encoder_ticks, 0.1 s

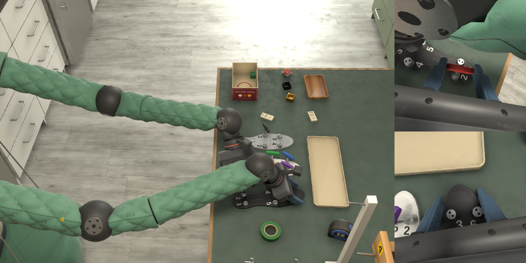R joints 69 12 -45 41 -145 61 17, 1205 -206 16, 62 2 -79, 3 -100 0, 58. L joints 64 -2 -39 53 68 -71 136, 1034 -196 67, 17 -72 -67, -97 -23 0, 44. Torso joints 603. Camera 907 -962 1229, -1 65 -76, 100 -5 -5
2837,2185,1540,2513,397,2737,2244,58,2772,2028,1607,2652,2820,1235,3593,44,603

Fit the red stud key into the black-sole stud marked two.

2837,2185,1540,2511,398,2736,2243,54,2772,2027,1607,2650,2820,1236,3591,40,603
